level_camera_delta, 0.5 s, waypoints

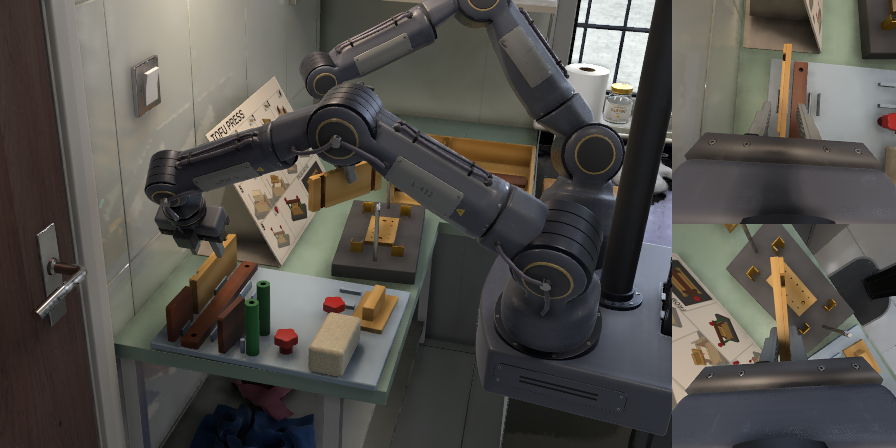R 39 618 1458, 25 95 21, 66 -1 -75, 14. L -211 685 1263, 15 83 54, 96 0 -26, 36. Base. Camera 1598, 1 45 89, 100 -3 0

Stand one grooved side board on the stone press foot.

R536530543500441500496 L500500500 B500500500
